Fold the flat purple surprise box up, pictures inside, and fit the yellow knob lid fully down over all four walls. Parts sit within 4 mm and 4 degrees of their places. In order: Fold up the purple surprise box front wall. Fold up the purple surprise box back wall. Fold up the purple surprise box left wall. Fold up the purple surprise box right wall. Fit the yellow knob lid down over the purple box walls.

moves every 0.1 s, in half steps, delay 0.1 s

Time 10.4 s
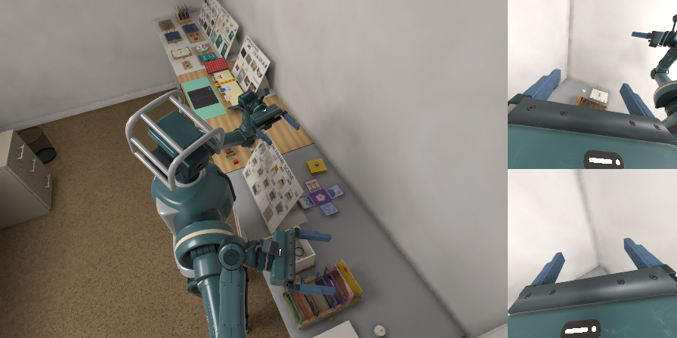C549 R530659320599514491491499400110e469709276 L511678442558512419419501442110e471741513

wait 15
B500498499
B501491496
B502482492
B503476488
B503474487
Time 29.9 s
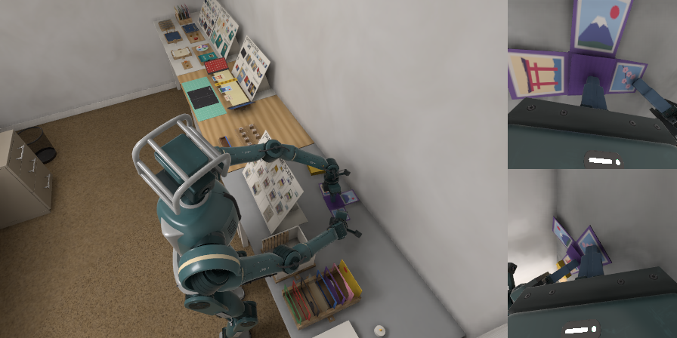C549 R581822445529567568481574435000e509757368 L574820471512597478516476404000e500734480

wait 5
L500498500
L493472497500500502500
L480444493499500504500
L464436491498502511500
L451442487497502517500
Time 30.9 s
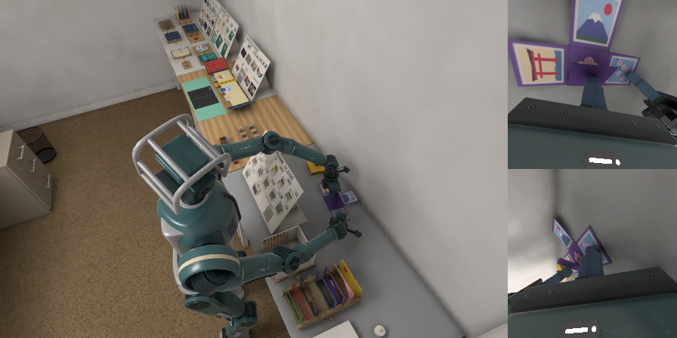C549 R581822445529567568481574435000e509757368 L571812470511597478517476404000e499728486

L451438487497502517500
L457434488496502513500e483440528
L474456493
hold
hold
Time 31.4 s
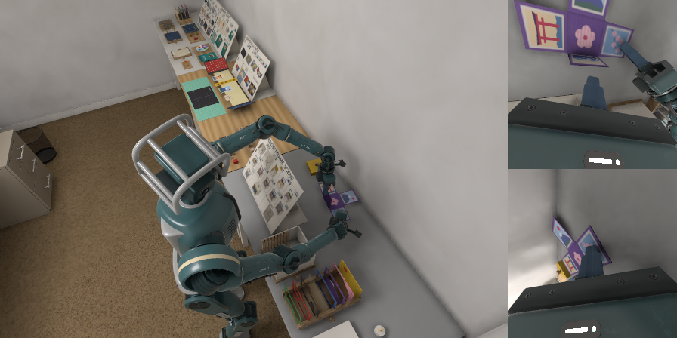C549 R581822445529567568481574435000e509757368 L561798467501597476518476405000e494713495

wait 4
L502502500
hold
hold
hold
R481510495
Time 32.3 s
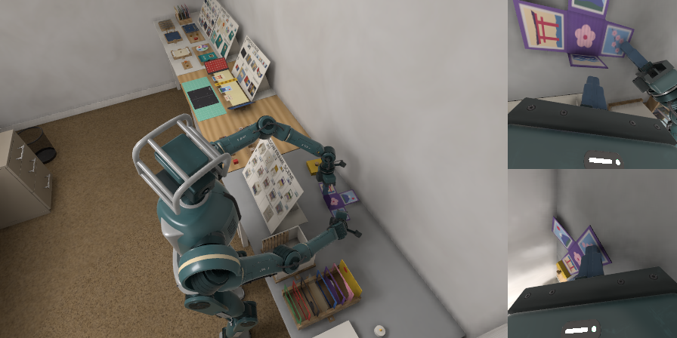C549 R581822445529567568481574435000e509757368 L561798467500597475518476405000e494713495

R459510498 L509502504502500498500
R439512501 L543500521512498488500
R432512505 L581498540524494475500
R430512505 L599504549529494468500
R432512505 L601512550532494464500e523526459
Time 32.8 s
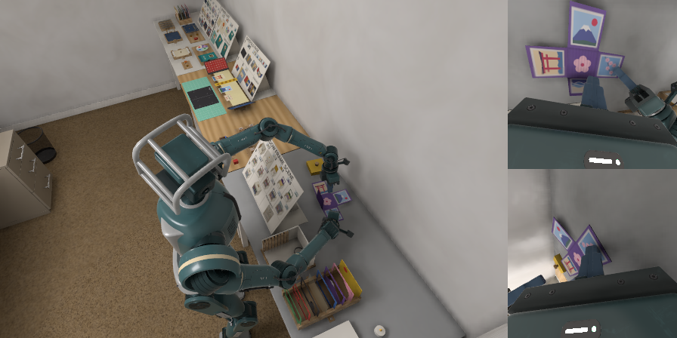C549 R572822446530567568482574435000e505768357 L570798471509598484518483403000e497714491

R438512504 L585534543532492464500e517538462
R448512504 L568554536530492464500e514550467
R468512502 L543570522523496473500e506556468
L522570510515498483500e501558473
R492510500 L509548504
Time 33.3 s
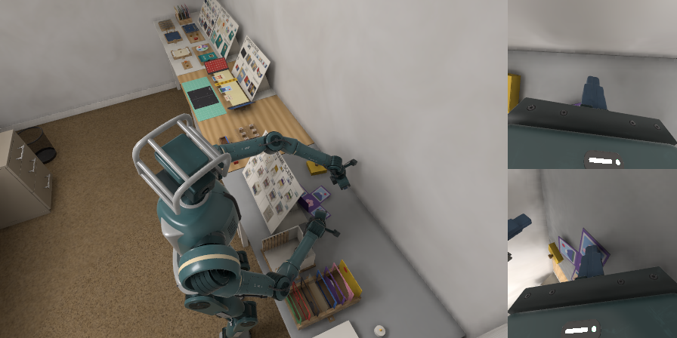C549 R559822447530567568482574435000e499775350 L589809482538592511520503402000e501725481

R492510500
L500502500502500498500
hold
hold
L481500510497492505500
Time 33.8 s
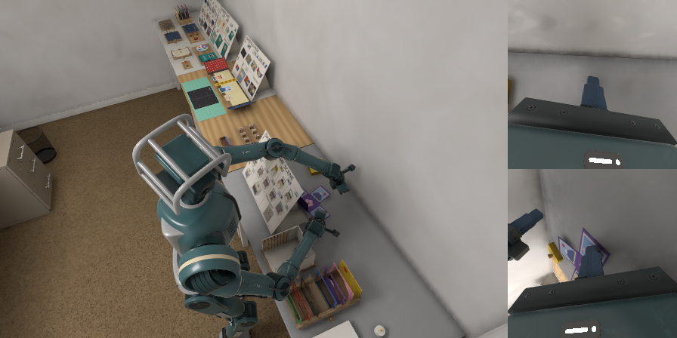C549 R559822447530567568482574435000e499775350 L590815482542590514521506402000e501730479

L461502520496486509500
L448506528496482513500e481484542
L444510529497480515500
L448514526496482513500
L457512520496488509500
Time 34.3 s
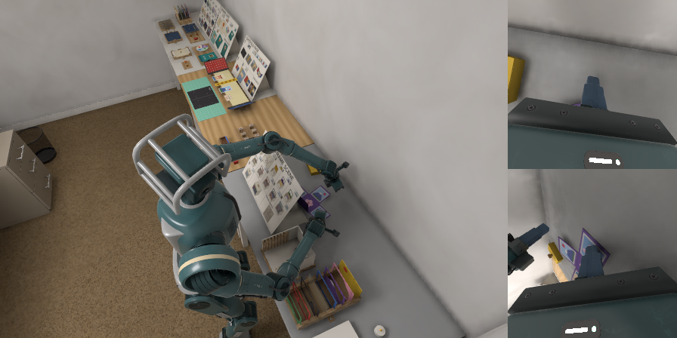C549 R559822447530567568482573435000e499775350 L580816487532593516533505406000e498726487

R494510499498500502500 L478508510
L493504503500498502500
L500502500
hold
L500502500
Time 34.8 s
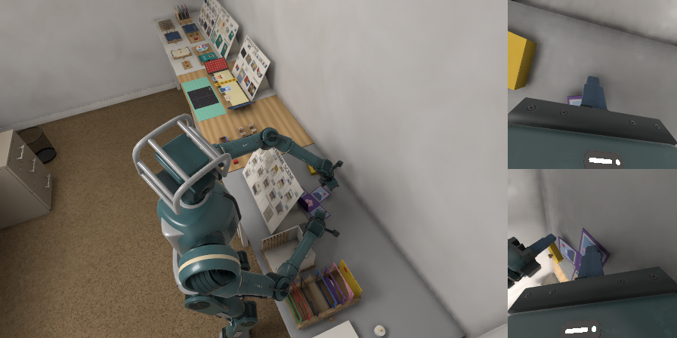C549 R559822447530567568481574435000e499775350 L574817490527595517538505408000e496725490

L497512496
L495522495
L490520492
L488512490
L491502494e492504512
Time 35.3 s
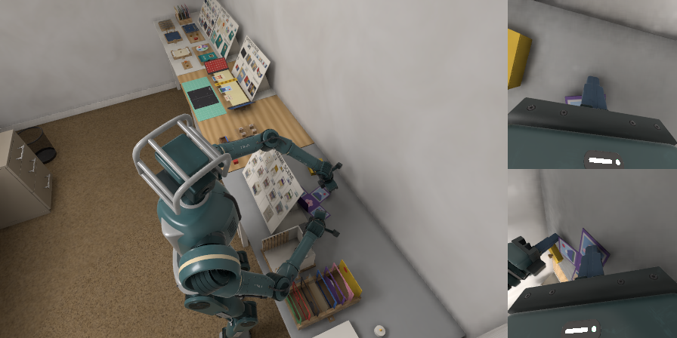C549 R559822447530567568481574435000e499775350 L573821488527595517538505408000e497727490

L493492497e492502514
L491476496498500502500
L488460490499500506500
L476448480498500511500
L464446472499500516500
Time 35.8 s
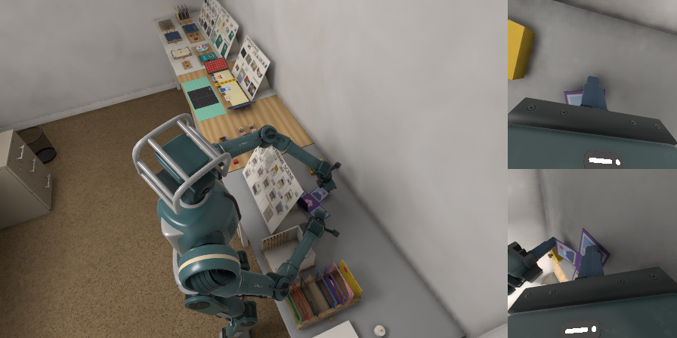C549 R559822447530567568481574435000e499775350 L570816487525595516538506408000e495724493

L446458459498498521500
L431478448496498523500
L424508443497500525500
L434530451499498527500
L446550459499498525500
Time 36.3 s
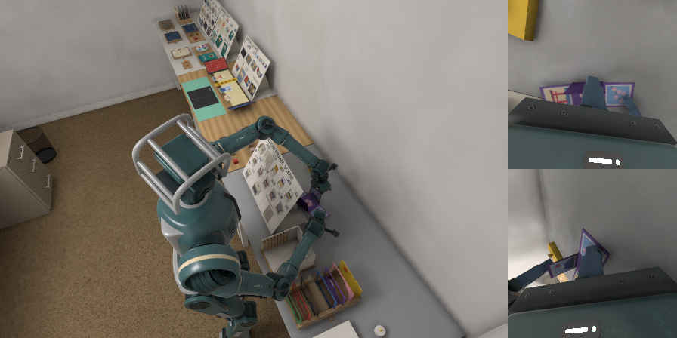C549 R559822447530567568481574435000e499775350 L556807475508599515537510408000e493715497

L462558471498498521500
L477556484498498513500
L490548492499500504500
L497528496
hold
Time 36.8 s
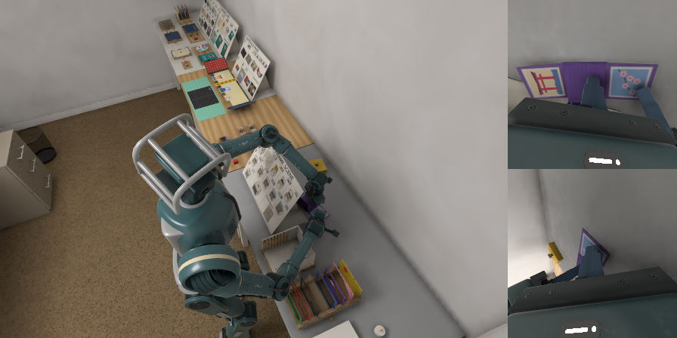C549 R559822447530567568481574435000e499775350 L546820468493599514537515408000e496723491

hold
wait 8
L500510500
L502494500
L505476503
L514458510501500494500
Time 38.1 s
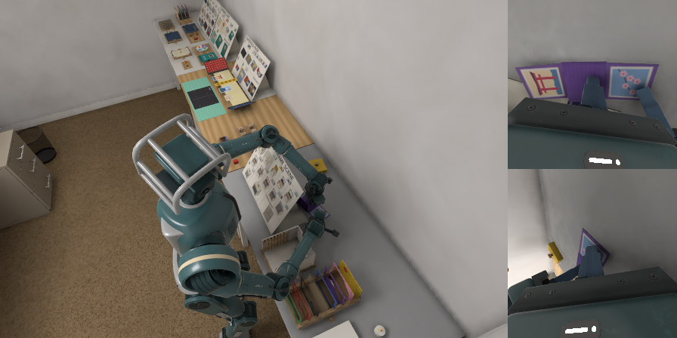C549 R559822447530567568481574435000e498775350 L546819468493599513536515408000e496723491

L521452516500500488500
L531456523501500486500e491468516
L538456529503502483500e491468516
L538444529501502484500e489466516
L531436525500500488500
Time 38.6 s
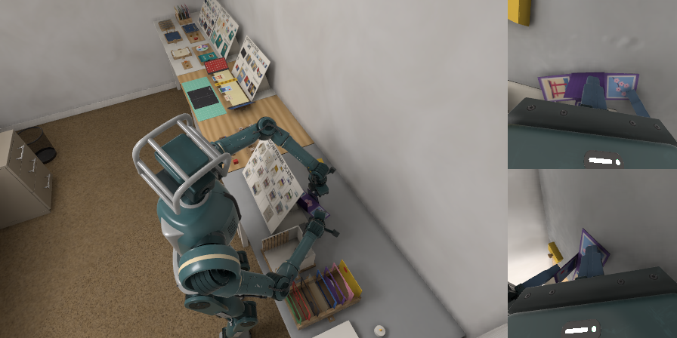C549 R559822447530567568481574435000e498775350 L554806474505599515537512408000e494715496

L519456513501500494500
hold
L500502500
hold
hold
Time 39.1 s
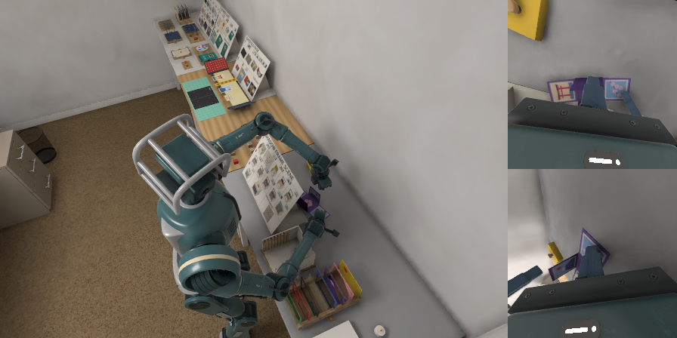C549 R559822447530567568481574435000e499775350 L557799476509598515538510408000e492710498

hold
R507510507
R519510513
R525512516
R525512514
R516512509
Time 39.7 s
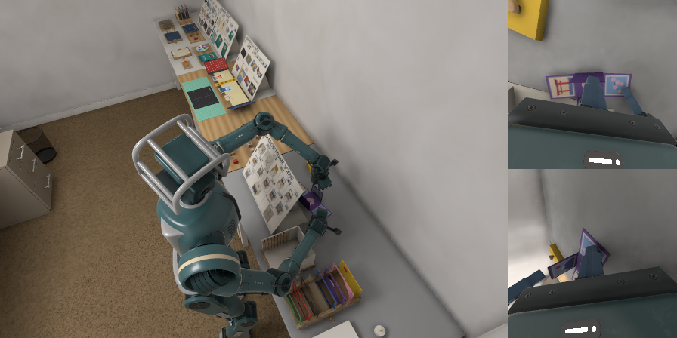C549 R562822450529567568481574435000e500773354 L557799476509598515538510408000e492710498

hold
hold
R502510500
hold
R502506500498500500500 L499502506
R497484505502496500500 L477502529498494509500
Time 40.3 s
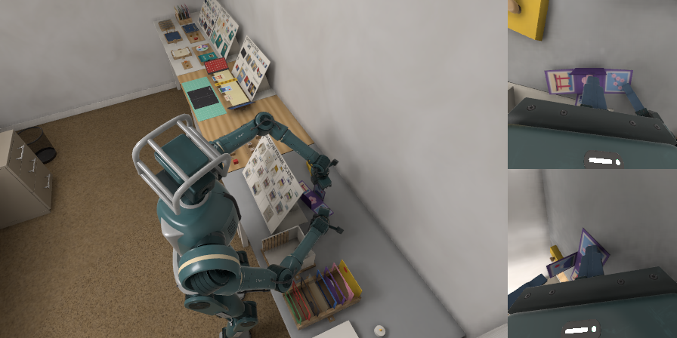C549 R563822451529568568481573435000e501771356 L557799476509598515538510408000e492710498

R490456512508494500500 L453502556495488519500
R474424525514492499500 L435504577493484528500
R460410534516490501500 L428510585492482532500
R447410544516488501500 L428522583493478536500
R438424548516488501500 L434536571493478538500
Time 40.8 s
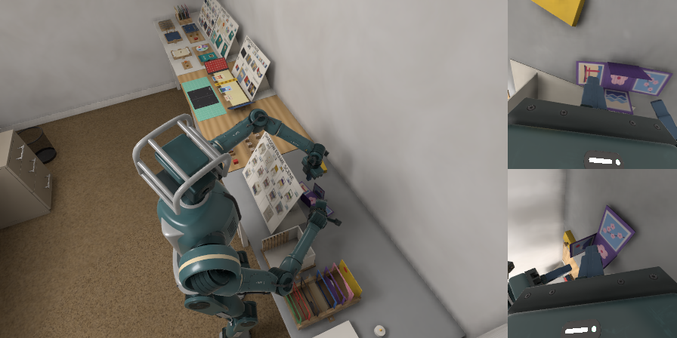C549 R557805457524560576485580442000e502772354 L542800494486599509547515413000e485712505

R433450545518488501500 L446556557493478536500
R440480536516490501500 L460568538494482532500
R453506521510492500500 L479568518496488521500
R469520508 L493558505498494511500
R484516503502498500500 L498534502
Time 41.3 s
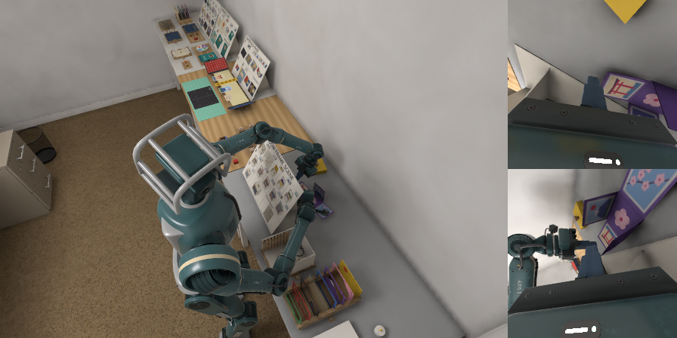C549 R542798466517550585490586451000e497775355 L531816505459591499555524420000e488726501

R494506501 L500512500
hold
hold
hold
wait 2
L498498502
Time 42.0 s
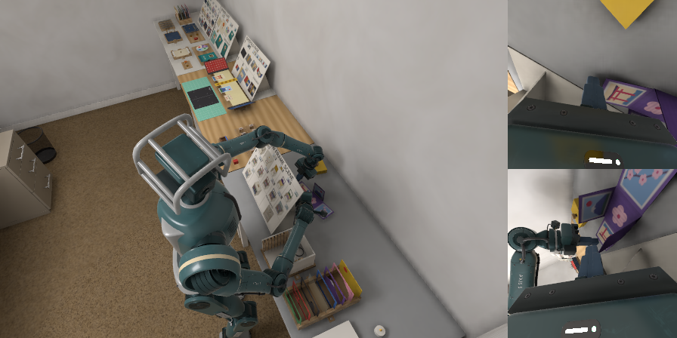C549 R541799466516550585490587451000e496776354 L531819505459591499555524420000e490730499

hold
L500500500
hold
hold
R504514499500494500500
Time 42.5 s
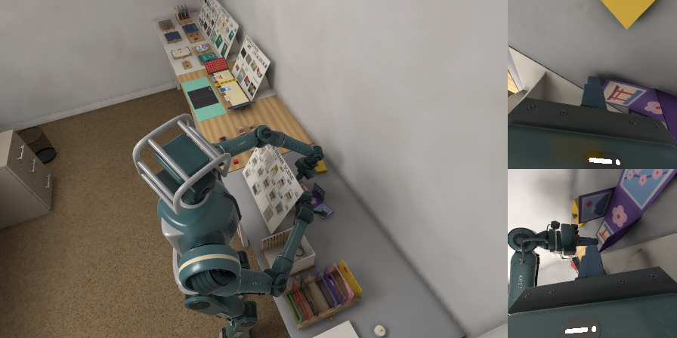C549 R541799466516550585490587451000e496776354 L531818505459591499555524420000e489730499

R508526499500490500500
R513522502500492500500 L502504502502502500500
R511512504 L506506501502504498500
R509514502 L509508494
R504518499 L510508488
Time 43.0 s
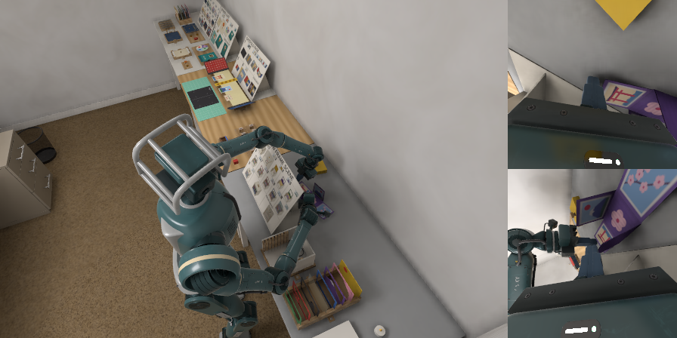C549 R543802467512548587493588452000e498774355 L532819505460592500554524420000e490730498

L508500490
L507490495
L509476492500500498500
L512462486499500496500
L520448474497500493500
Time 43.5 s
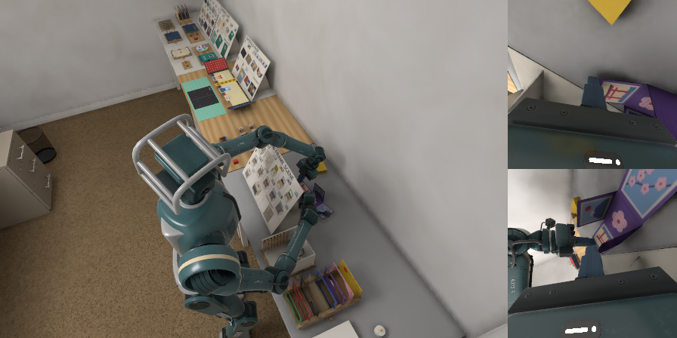C549 R544802467512548587493588453000e498774356 L534816502461592501554524420000e491729498

L528446462496498489500
L540458444493498485500e504460499
L550476430493498483500e515478485
L553504423490498481500
L547530434490498481500
